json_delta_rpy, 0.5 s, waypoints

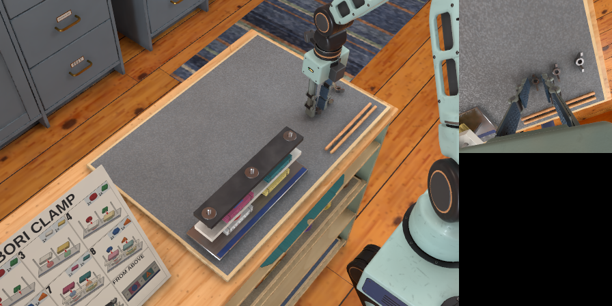R 459 -228 39, 0 0 -100, -18 -98 0, 31. Base. Camera -1 648 1064, 40 -47 -79, -75 -66 0

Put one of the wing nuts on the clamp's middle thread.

{"arm": {"position": {"x": 0.4, "y": 0.0, "z": -5.5}, "rotation": {"roll": -0.1, "pitch": -0.1, "yaw": 0.0}, "grip": 0.15}, "base": {"forward": 0.0, "left": 0.1, "turn_left": 0.0}}
